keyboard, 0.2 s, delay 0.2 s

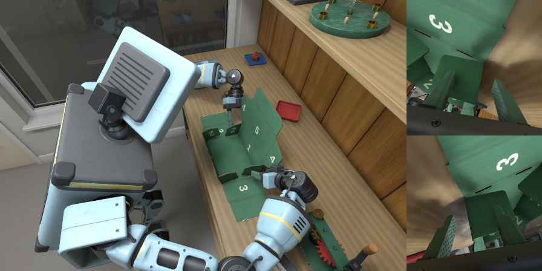R 191 763 438, -35 69 64, -94 -24 -26, 55. L 124 765 690, 2 69 -73, 93 25 26, 55. Base. Camera 816, -3 77 64, 100 4 0

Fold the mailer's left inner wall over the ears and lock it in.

R> d4 r15 s29 k2 q2 l7 L> a11 r15 w27 i5 e3 l5
